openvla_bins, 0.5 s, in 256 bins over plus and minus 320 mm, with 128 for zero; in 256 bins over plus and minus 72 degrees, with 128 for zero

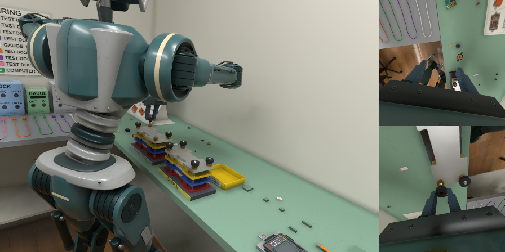R -180 -43 1117, -27 83 49, -80 9 -60, 26. L -394 -256 1174, -11 95 30, 95 2 30, 72. Base. Camera 1269, 11 -95 -29

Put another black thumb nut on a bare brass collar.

127 133 130 128 128 128 0 128 128 128 128 128 128 168 128 128 128
